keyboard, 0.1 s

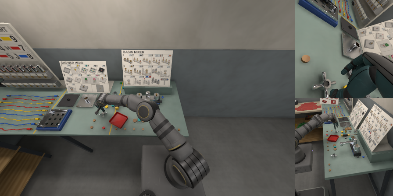R -361 653 427, 1 100 -1, -84 1 54, 23, tips 13 15 104, 13 64 105, 5 37 62. Base. Head 0 50. Camera 1527, 0 77 64, 100 0 0

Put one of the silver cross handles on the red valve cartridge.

-
